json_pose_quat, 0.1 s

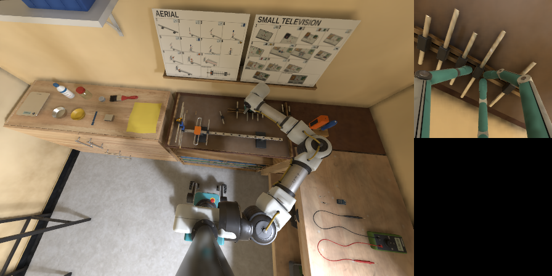R 754 -232 46, 24 0 -97, 1 100 0, 19, tips 0 -31 199, 7 4 199, -7 4 199. Base. Camera 165 -2 932, 36 4 -93, 10 -99 0
{"arm": {"position": [0.754, -0.232, 0.046], "rotation": [0.120, 0.003, 0.993, 0.000], "gripper": 0.019, "thumb": [0.000, -0.031, 0.199], "index": [0.007, 0.004, 0.199], "middle": [-0.007, 0.004, 0.199]}, "base": [0.000, 0.000, 0.000]}

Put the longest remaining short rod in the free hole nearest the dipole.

{"arm": {"position": [0.757, -0.233, 0.038], "rotation": [0.122, 0.003, 0.993, 0.001], "thumb": [0.000, -0.030, 0.199]}}
